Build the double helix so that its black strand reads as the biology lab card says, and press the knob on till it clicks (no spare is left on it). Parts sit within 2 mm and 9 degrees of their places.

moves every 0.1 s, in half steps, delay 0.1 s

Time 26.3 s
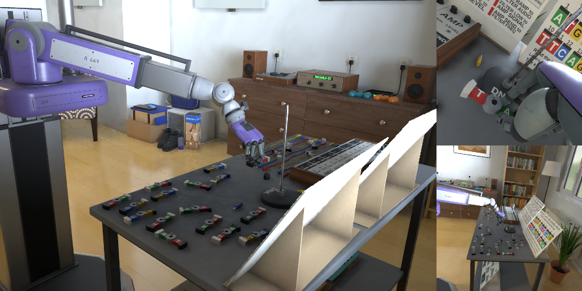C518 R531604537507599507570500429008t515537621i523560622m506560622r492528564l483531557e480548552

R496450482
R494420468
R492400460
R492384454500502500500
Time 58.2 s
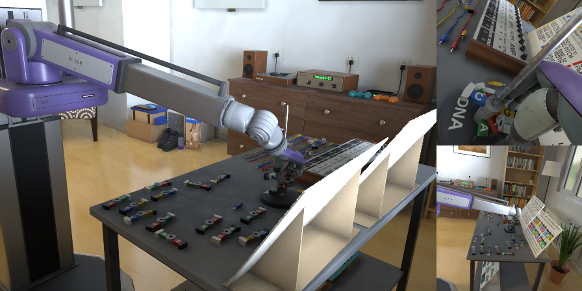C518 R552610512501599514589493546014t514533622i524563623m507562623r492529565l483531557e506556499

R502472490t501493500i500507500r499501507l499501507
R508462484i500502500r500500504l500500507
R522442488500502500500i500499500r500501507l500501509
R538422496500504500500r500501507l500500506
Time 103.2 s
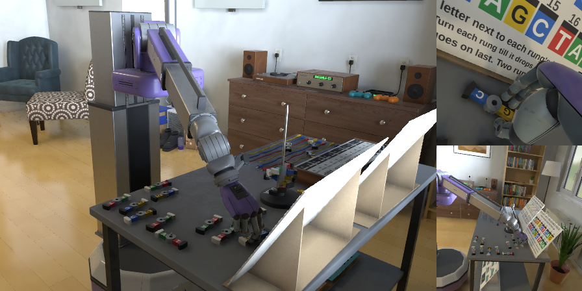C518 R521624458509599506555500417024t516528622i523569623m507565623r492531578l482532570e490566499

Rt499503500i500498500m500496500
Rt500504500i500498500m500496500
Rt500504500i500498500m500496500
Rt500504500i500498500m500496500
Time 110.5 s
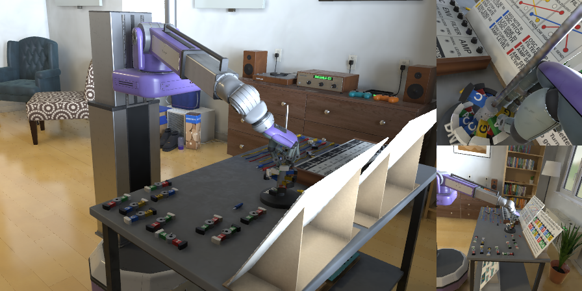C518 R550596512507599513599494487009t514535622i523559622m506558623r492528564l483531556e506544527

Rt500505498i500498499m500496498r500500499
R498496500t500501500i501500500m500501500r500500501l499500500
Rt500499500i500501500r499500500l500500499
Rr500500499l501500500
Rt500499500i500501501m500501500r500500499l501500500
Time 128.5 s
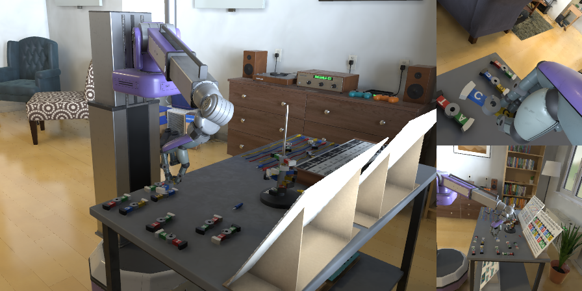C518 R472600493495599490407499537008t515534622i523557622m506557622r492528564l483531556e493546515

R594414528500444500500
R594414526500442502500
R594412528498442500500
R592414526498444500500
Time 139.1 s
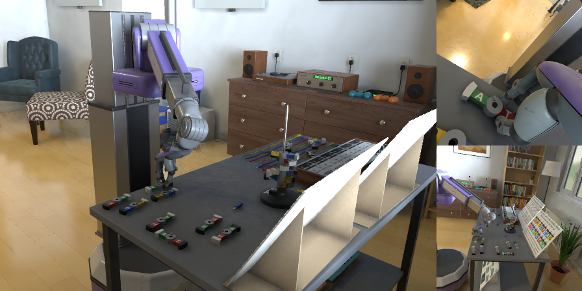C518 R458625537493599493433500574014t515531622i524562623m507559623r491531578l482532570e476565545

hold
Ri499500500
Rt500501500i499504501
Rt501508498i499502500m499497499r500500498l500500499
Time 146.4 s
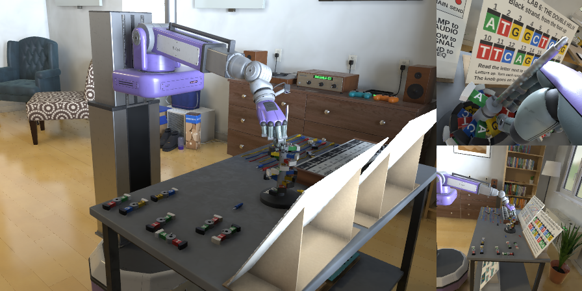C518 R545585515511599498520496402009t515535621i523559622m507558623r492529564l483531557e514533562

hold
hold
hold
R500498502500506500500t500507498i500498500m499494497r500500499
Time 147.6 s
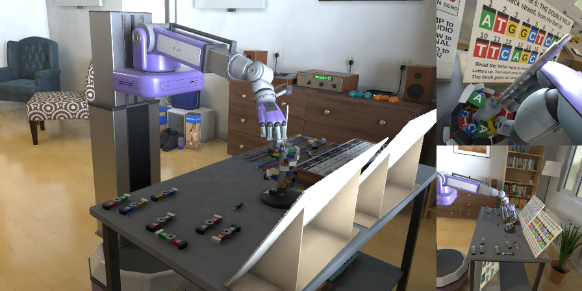C518 R545585516511599497515495401019t515530622i523564622m507563623r493529565l483531557e515533563

R474468494m500505500r499502509l500501507
R442480490500492500500i500500501r499501505l500501505
R410496486502484500500r500501503l500500502
R380512481502476500500r500501503l500500502
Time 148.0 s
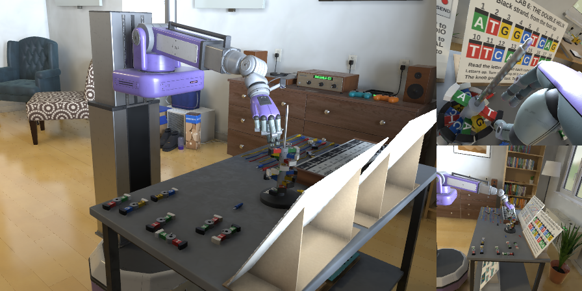C518 R538580514510599497518495402029t515525621i523570623m507569623r492529574l483532565e511529562

R366522481502474500500l500500502
R360532481502472500500r500502503l500501505
R358538483502472500500
R360542483500472502500
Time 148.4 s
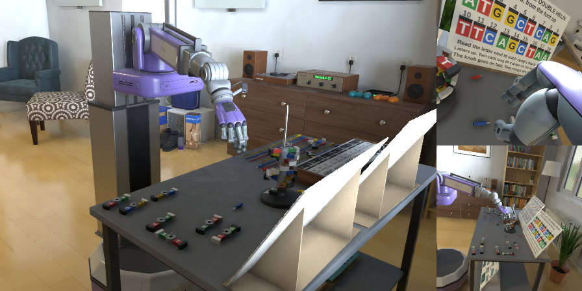C518 R512585511511599501535497406029t515525621i523569623m507569623r492531578l482532569e486532558

R362546485500472502500
R364546485500472502500
R364548487502472502500
R364548487502474502500
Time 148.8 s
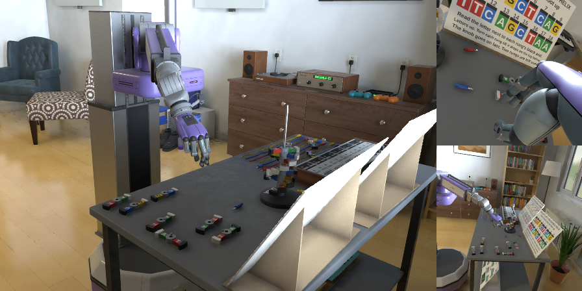C518 R485594507511599503552497415029t515525621i523569623m507569623r492532579l482532570e461539553

R364548487502474502500
R364550485502472502500
R364548485502472502500
R364550485502472502500
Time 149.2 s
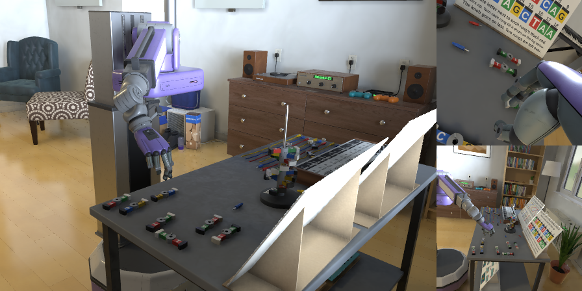C518 R459604505510599506567498425029t515525621i523569623m507570623r492532579l482532570e437547545

R368548487502472504500
R380544487500474504500
R398540490500476504500
R424530492502482502500
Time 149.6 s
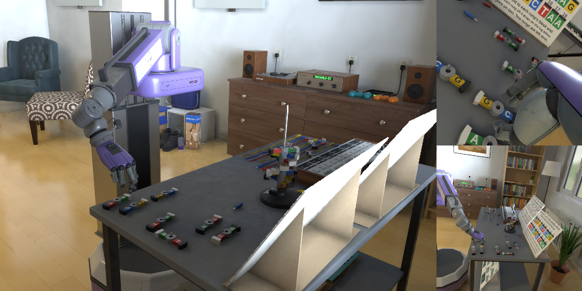C518 R434613502508599507579498439029t515525621i523569623m507570623r492532579l482532570e414555536

R450520496502488502500
R474510498502494502500
hold
hold
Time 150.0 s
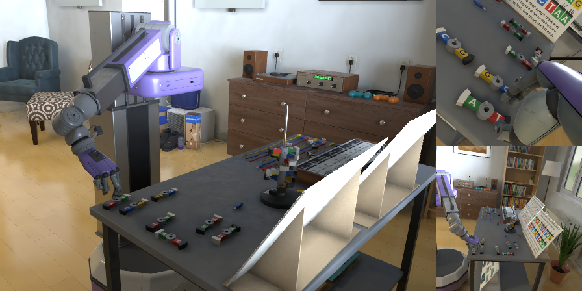C518 R425617501507599509583499445029t515525621i523569623m507570623r492532579l482532570e403560532

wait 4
R502498500
hold
hold
hold
R500520504t500502500i500494499m500497500
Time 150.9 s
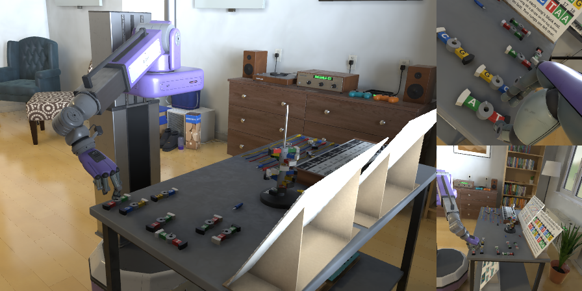C518 R425617501506599509583500445029t515525621i523569623m507570623r492532579l482532570e404560531

R500540506500502500500t500504500i500492499m500495500
R500542506
R500528502t500503501m500495500
Rt500503500i500503500m500495500
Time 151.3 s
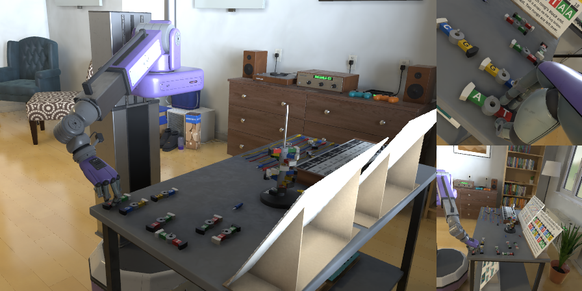C518 R425624501506599509583500444019t515529621i523562622m507565623r492532579l482532570e403565532

Rt500504500m500495500
Rt500505500m500495500
R500500502t500504500i500503500m500495500
Rt500504500m500495500
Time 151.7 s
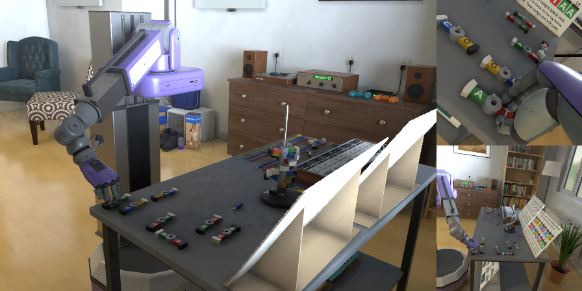C518 R425625501506599509583500444014t515533622i523565622m507559623r492532579l482532570e403566532

Rt501504499i500500501m499498499r500499499
Rt501511496i500496500m499495497r500499496l500500498
Rt502517493i499492498m499492495l501499496
Rt501516493m499491496r500499496
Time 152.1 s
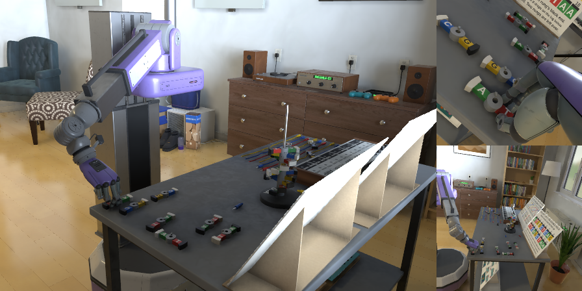C518 R425625501506599509583500444011t516535622i523565623m506558623r492531577l482532568e403566532

Rt501516493i499493498m499489495r500499496l502499496
Rt500515494i500494499r500499496l501500496
Rr500499496l501500496
Rr500499496l501499496
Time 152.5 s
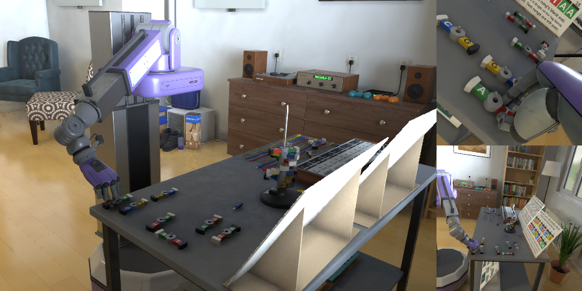C518 R425625501506599509583500444009t516536621i523563622m506558623r492530572l483531563e403566532

R502496500r500499496l501500496
R502490500r500499496l500500497
R502478500r500499496
R500464502m500488495r500500496l500500498
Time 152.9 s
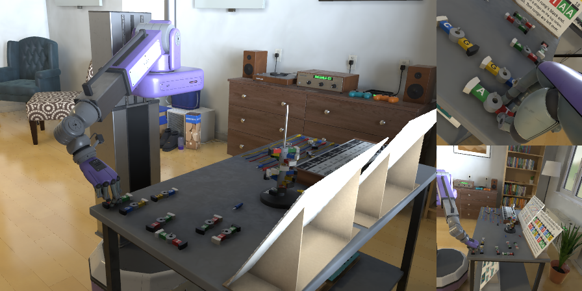C518 R425624501506599509583500444009t515536621i523563622m506558623r492529568l484531558e404565532

R516450502
R546440506498502500500
R578434508t500515494i500496499r500500497
R598428512500504500500
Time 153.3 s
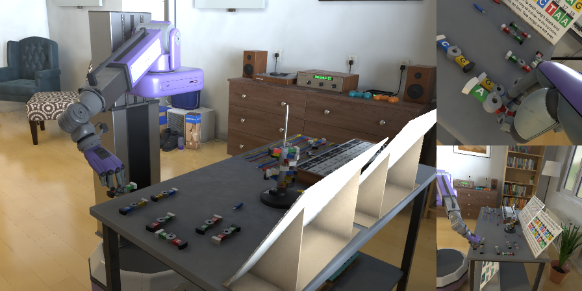C518 R430614502506599508582500443009t515536621i523562622m508558623r492529565l483531556e407558533

R608424512500504498500
R614420513
R612422512500502498500
R612422512500504498500
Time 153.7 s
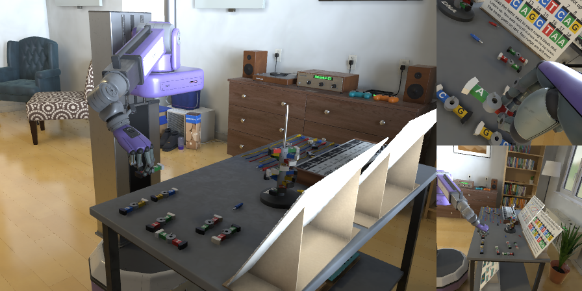C518 R451599504506599508581500442009t515536621i523562622m508558623r492528564l483531556e424545537

R612420512
R612420514
R612420514500502496500
R610420514500504496500i499497499m498487493
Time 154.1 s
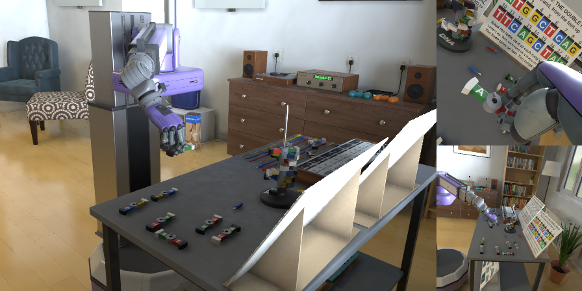C518 R473584507507599508580500440008t515536621i523561622m508558623r492528564l483531556e442533541

R610420512
R610422512498504498500
R612424512
R612424512500504498500
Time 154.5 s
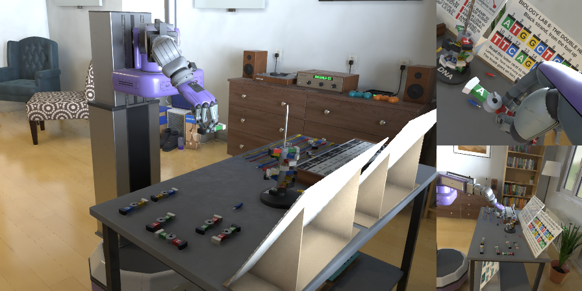C518 R495568510507599507579499438008t515536621i523562622m507558623r492528564l483531556e460520544

R614426513500504496500
R616430511500504496500
R620436511500504496500
R624442507500504498500
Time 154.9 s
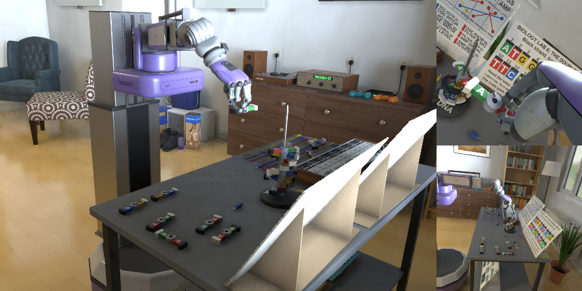C518 R518554512509599507577498436008t515536621i523562622m507558623r492528564l483531556e478509546

R620454505498506498500
R608466502
R586478502500504498500
R562486500500504498500
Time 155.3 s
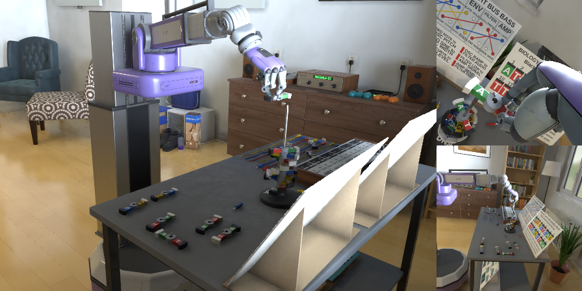C518 R540546513509599507575498434008t515536621i523562622m507558623r492528564l483531556e498501547

R538492498
hold
R502498500
hold
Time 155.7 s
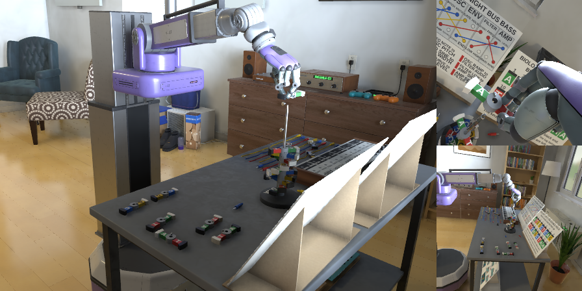C518 R547545513510599507574497432008t515536621i523562622m507558623r492528564l483531556e506500546

hold
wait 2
Rt499515494i500498499m498486493
R496498502
hold
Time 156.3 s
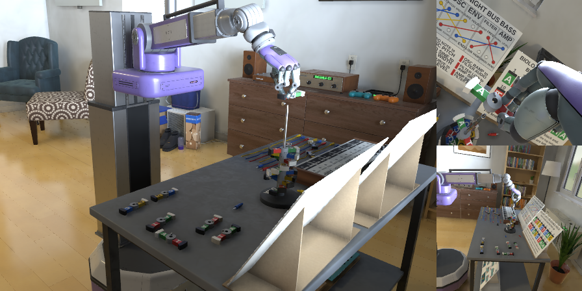C518 R547545513510599506574497433009t515536621i523562622m506558623r492528564l483531556e506500546

R496498500
hold
hold
R496500502498492500500
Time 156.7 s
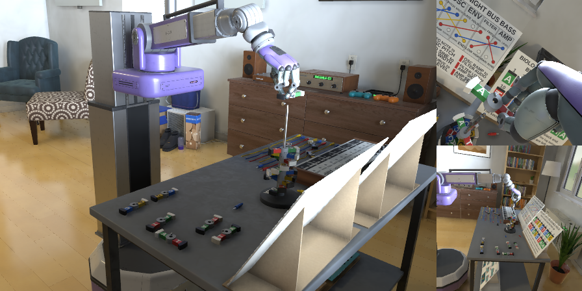C518 R547545513510599506574497433009t515536621i523562622m506558623r492528564l483531556e505500546

R494502502496486500500
R494504502494482498500
R494506502494482498500
R496516502496486500500
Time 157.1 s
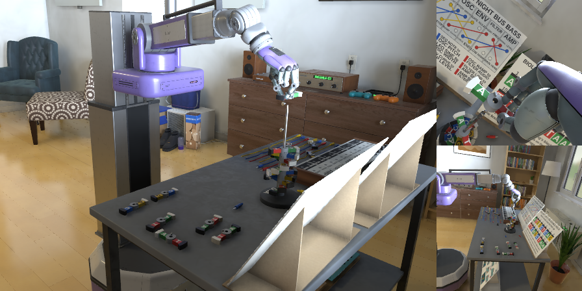C518 R546546513510599504580495440009t515536621i523562622m506558623r492528564l483531556e504501546

R498526500
R498532500
R498528500
R498520502
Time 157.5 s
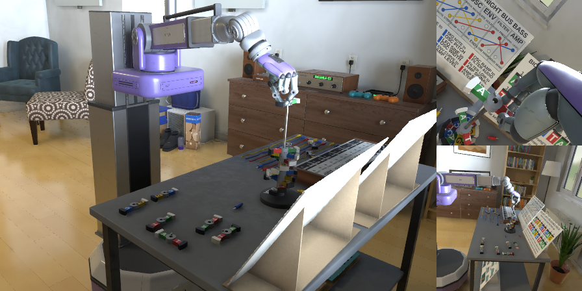C518 R546551513509599504582494444009t515536621i523562622m506558623r492528564l483531556e503505545

R498512502
R498506502
R500502500
hold
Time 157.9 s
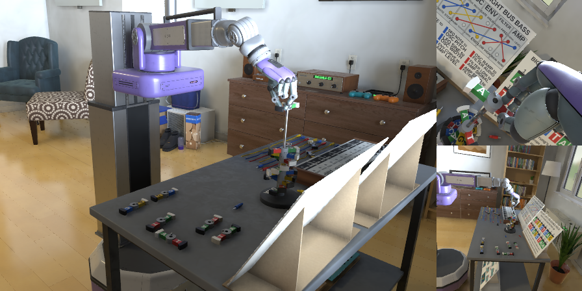C518 R546554513509599504582494443009t515536621i523562622m506558623r492528564l483531556e503507545

R500500502
R498502502
R498504502t498514494i501498500m499485492
hold
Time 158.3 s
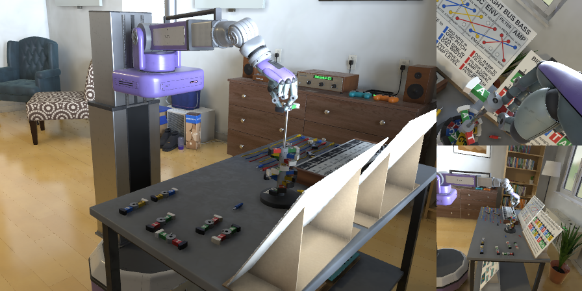C518 R546554513509599504582494443009t515536621i523562622m506558623r492528564l483531556e503508545

hold
hold
R498520500
R498546500
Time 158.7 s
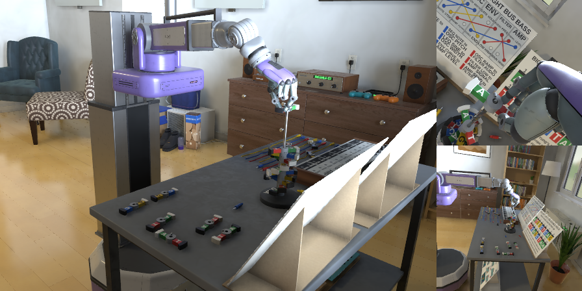C518 R546555513509599504582494443009t514536621i523563622m505558623r492528564l483531556e503508545

R498576500
R498592500
R498594500
R498582502
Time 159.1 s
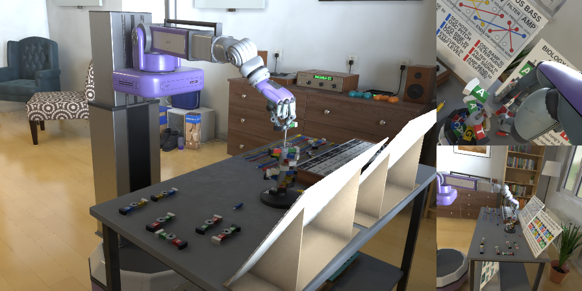C518 R546570513509599504582494443009t514536621i524562622m505558622r492528564l483531556e503519545

R498560502
R498540502
R500522500
R500510500
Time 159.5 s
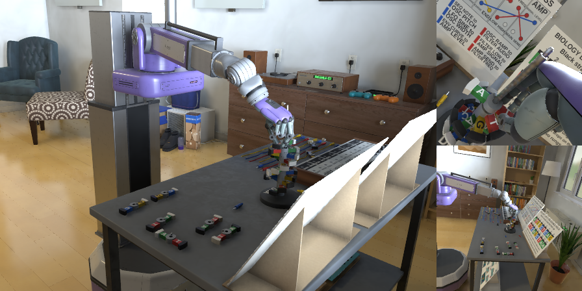C518 R546582513509599504582494443009t514536621i524562622m505558622r492528564l483531556e503530545

R498504500
R498500502
hold
hold
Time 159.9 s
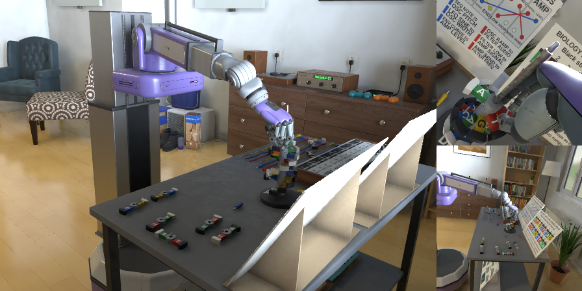C518 R546582513510599504582494443009t514536621i524562622m505558622r492528564l483531556e503531545

hold
Rt500508498i500499500m500492497r500500499
R498498500t501500500i500501500m501500500r500500501
Rt500499500m500501500r499500500
Ri500501500r500500499
R500496502t499499499i500501500m499500499r500500499
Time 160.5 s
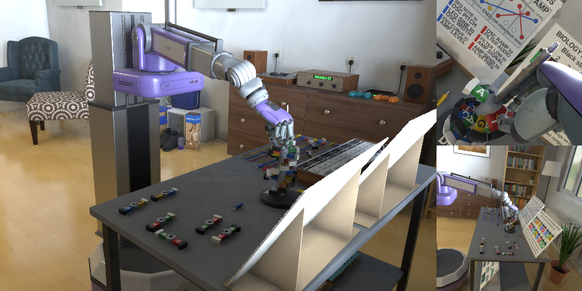C518 R546582513509599504582494443012t514534622i523563622m506559623r492528565l483531556e503531545

R498494500i500501500m500501500
R498488500t500495500i500506500m500505500r500500501l500500501
R496482498t500493501i500509501m500511500r499501506l500500506
R492474492t501494501m500508500r499500506l500499507
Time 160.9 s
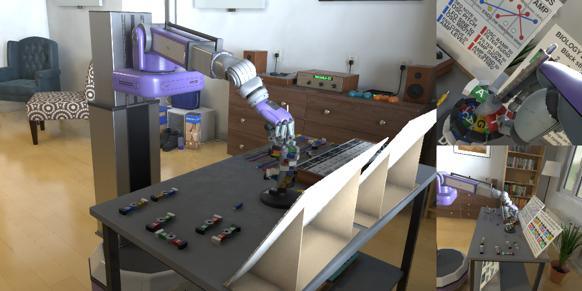C518 R546582513509599504582494443016t514532621i524566622m505561623r493528565l483530556e503531545

R480468490t501496501i500503500m501504500r499502509l499501509
R450468502500496500500l500501505
R424472524500492500500i500498500r500502505l500501503
R420482560502480500500i500498500l500501502
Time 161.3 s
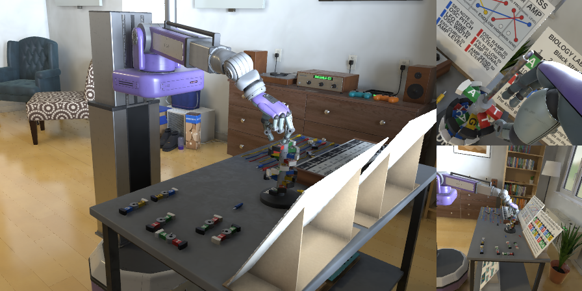C518 R542576512509599504583494444030t515526622i523573623m506569623r491530575l482531565e500526544

R436494592502470502500i500497500l500501505
R479510616502462502500
R523524622502460502500r500500501
R559534622502462502500l500501501
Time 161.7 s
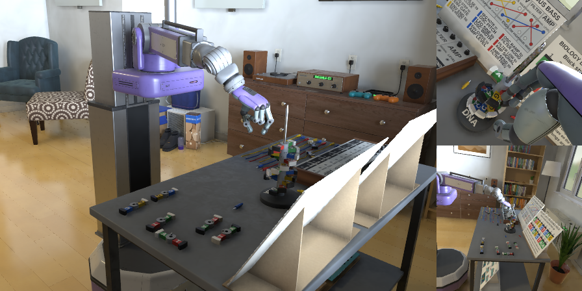C518 R530575527508600505591495459029t515526622i523570623m506569623r492531578l482532569e488525555

R573536618502468502500
R580538612502472502500
R584540610502476502500
R586540610502480500500
